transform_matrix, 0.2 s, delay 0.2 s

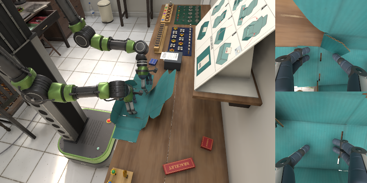R 506 -41 821, 21 0 -98, 16 -99 3, 60, tips 0 -39 146, 12 38 147, -12 38 146. L 554 109 835, 20 -10 -97, -3 -99 10, 60, tips 0 39 145, 12 -37 146, -12 -38 146. Base. Camera 719 -549 1581, -22 62 -76, 97 23 -9
right matrix: 0.966 0.158 0.207 0.506 0.161 -0.987 0.004 -0.041 0.205 0.030 -0.978 0.821; gripper: 0.060; thumb: 0.000 -0.039 0.146; index: 0.012 0.038 0.147; middle: -0.012 0.038 0.146
left matrix: 0.978 -0.035 0.204 0.554 -0.014 -0.995 -0.103 0.109 0.206 0.098 -0.974 0.835; gripper: 0.060; thumb: 0.000 0.039 0.145; index: 0.012 -0.037 0.146; middle: -0.012 -0.038 0.146
base: 0.000 0.000 0.000

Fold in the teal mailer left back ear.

right matrix: 0.966 0.156 0.208 0.506 0.163 -0.987 -0.014 -0.042 0.203 0.047 -0.978 0.812; thumb: 0.000 -0.039 0.145; middle: -0.012 0.037 0.147
left matrix: 0.978 -0.030 0.205 0.561 -0.013 -0.997 -0.081 0.101 0.207 0.077 -0.975 0.833; gripper: 0.061; thumb: 0.000 0.040 0.145; index: 0.012 -0.038 0.146
